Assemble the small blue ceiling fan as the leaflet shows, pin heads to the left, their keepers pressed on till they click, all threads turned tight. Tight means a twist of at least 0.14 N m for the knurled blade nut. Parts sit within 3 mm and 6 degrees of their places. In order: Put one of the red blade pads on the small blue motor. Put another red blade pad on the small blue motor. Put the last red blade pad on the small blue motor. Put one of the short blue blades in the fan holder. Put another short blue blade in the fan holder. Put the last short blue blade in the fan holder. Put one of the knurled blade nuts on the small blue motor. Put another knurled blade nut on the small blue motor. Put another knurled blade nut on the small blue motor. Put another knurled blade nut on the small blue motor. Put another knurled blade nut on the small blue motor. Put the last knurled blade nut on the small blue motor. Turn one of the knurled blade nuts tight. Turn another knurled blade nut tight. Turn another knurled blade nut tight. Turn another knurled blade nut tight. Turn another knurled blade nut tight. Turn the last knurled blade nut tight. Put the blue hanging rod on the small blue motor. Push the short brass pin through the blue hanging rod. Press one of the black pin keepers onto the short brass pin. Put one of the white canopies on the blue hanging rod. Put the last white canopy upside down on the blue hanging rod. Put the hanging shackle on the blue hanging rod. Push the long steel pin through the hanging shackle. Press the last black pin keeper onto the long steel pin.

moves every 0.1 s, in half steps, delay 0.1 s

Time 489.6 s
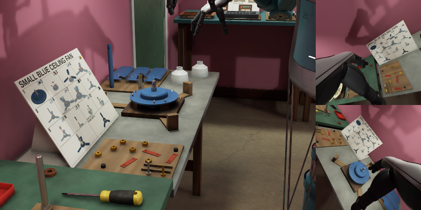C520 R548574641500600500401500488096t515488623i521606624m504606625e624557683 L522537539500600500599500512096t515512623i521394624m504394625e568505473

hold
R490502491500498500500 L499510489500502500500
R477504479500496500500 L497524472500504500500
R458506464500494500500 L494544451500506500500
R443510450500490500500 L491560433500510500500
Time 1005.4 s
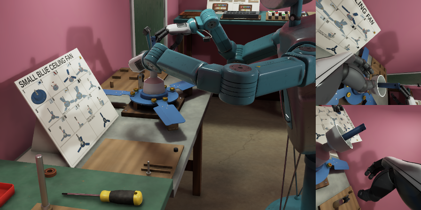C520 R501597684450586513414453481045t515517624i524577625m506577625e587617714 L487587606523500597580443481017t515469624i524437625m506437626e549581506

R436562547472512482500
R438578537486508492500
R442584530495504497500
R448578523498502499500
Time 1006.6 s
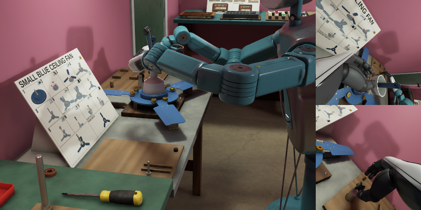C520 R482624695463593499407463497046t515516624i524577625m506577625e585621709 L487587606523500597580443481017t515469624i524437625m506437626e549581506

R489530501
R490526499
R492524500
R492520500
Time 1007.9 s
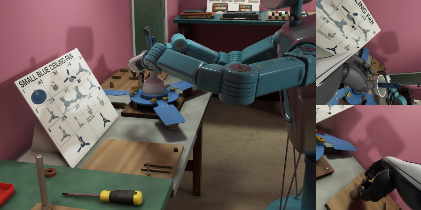C520 R479632695463593499407463498038t515520624i524574625m506573625e585623707 L487587606523500597580443481017t515469624i524437625m506437626e549581506

Rt500503500i500495500m501495500
Rt500503500i500495500m500495500
Rt500503500i500495500m500495500
Rt500503500i500495500m500494500
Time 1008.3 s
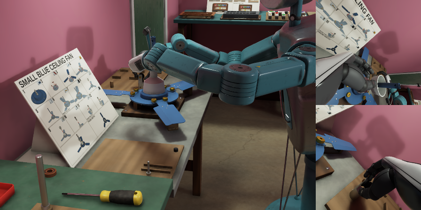C520 R479632695463593499407463498028t515524624i524568625m507567626e585623707 L487587606523500597580443481017t515469624i524437625m506437626e549581506

Rt500504500i500495500m500494500
Ri500495500m500494500
Rt500504500i500495500m500494500
Rt499499500i500495500m500499499
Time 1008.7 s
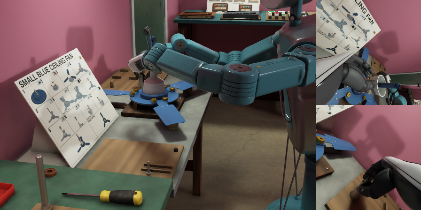C520 R479632695463593499407463498019t516527624i524562626m507561626e585623707 L487587606523500597580443481017t515469624i524437625m506437626e549581506

Rt500503499i500499499m500498498
Rt500509498i499498499m499496498
Rt501514497i499496499m499494498
Ri499495499m499493498
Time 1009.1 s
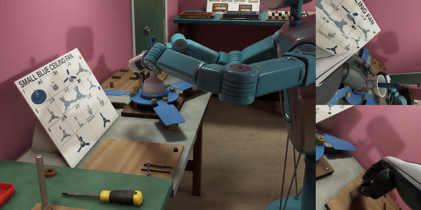C520 R479632695463593499407463498017t516528624i524560625m506560625e585623707 L487587606523500597580443481017t515469624i524437625m506437626e549581506

Rt501513497i499494498m500492497
R500498500i499493498m500491497
R500494500i499494498
R500488500
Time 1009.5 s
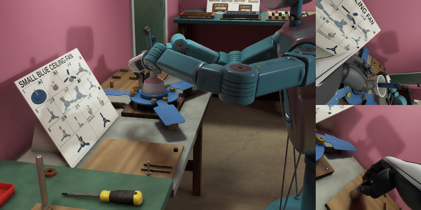C520 R479632696463593499407463498015t516529624i524559625m506559626e585623707 L487587606523500597580443481017t515469624i524437625m506437626e549581506

R500482500
R500474500
R500468500
R500468500
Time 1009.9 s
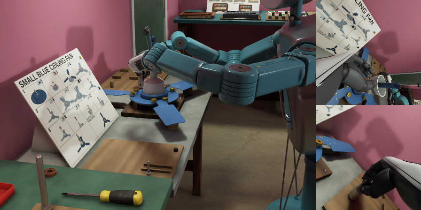C520 R479627696463593499407463498015t516529624i524559625m506559626e584621707 L487587606523500597580443481017t515469624i524437625m506437626e549581506

R500474500
R501484498
hold
hold
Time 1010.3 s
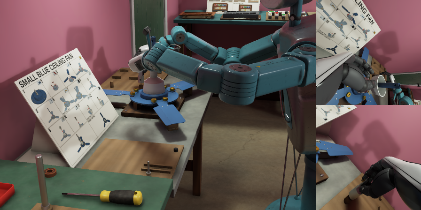C520 R479623695463593499407463498015t516529624i524559625m506559626e583619707 L487587606523500597580443481017t515469624i524437625m506437626e549581506

Rt500514496
R499496502
R500478500
R500454500
R502426494
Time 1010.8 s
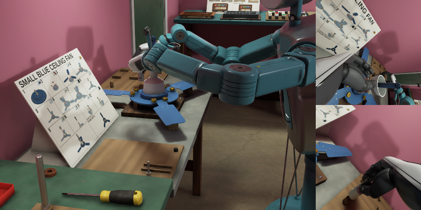C520 R479618695463593499407463498015t516529624i524559625m506559626e582617707 L487587606523500597580443481017t515469624i524437625m506437626e549581506

R503406488
R505394483502500501500
R506392479
R506390477
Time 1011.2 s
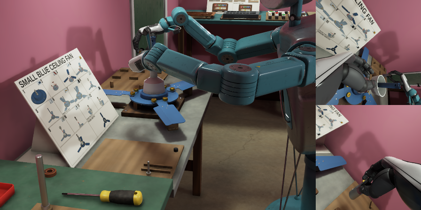C520 R479597692462593500407462498015t516529624i524559625m506559626e575606706 L487587606523500597580443481017t515469624i524437625m506437626e549581506

R506390477
R507390475502498501500
R506390477
R506390477
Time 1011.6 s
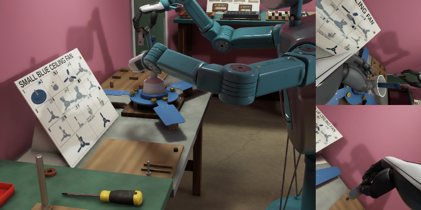C520 R481574687463593500407463497015t516529624i524559625m506559626e569589702 L487587606523500597580443481017t515469624i524437625m506437626e549581506

R508396471
R514418448502500501500
R519444422504500499500
R524472403506498500500e491472471
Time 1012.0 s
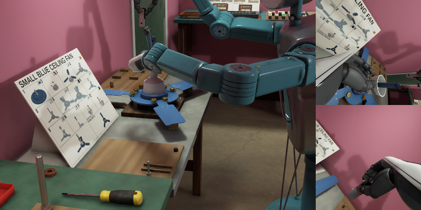C520 R484555674463593502407463496015t516529624i524559625m506559626e566575695 L487587606523500597580443481017t515469624i524437625m506437626e549581506

R526490393t499513496e495480480
R526500393504498499500e497480481
R527502391504498499500e497476474
R525504397504498499500e496476470
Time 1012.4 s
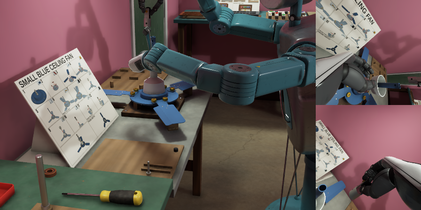C520 R490555654463593505407463494015t515529624i524559625m506559626e565571690 L487587606523500597580443481017t515469624i524437625m506437626e549581506

R524508411e497480472
R516516440e499486487
R508520469e500498500
R503514490500500500500
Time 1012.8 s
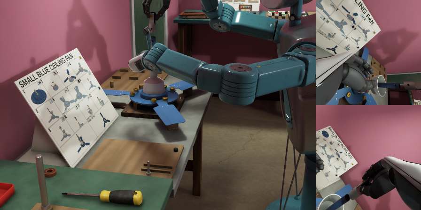C520 R493558640463593506407463493015t515529624i524559625m506559626e565568687 L487587606523500597580443481017t515469624i524437625m506437626e549581506

hold
hold
hold
hold
R497508503499500498500
